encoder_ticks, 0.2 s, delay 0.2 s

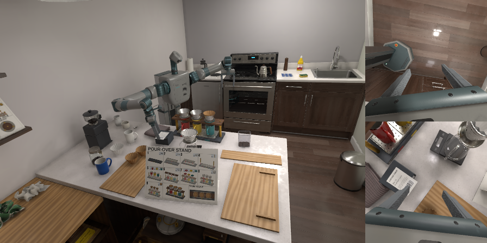R joints 95 90 -83 104 -80 92 -37, 464 -579 156, 13 15 -98, 79 -62 1, 110. L joints 120 76 -93 128 113 -106 7, 401 400 248, 0 0 -100, 75 66 0, 104. Torso joints 729. Base. Camera 1628 -1341 923, -67 59 -45, 69 72 -10
3125,3076,1107,3236,1132,3092,1630,110,3419,2910,989,3502,3330,845,2123,104,729,0,0,2048

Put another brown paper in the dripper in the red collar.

3066,3116,1090,3138,1053,3111,1444,110,3419,2910,989,3501,3329,845,2123,104,729,0,0,2048
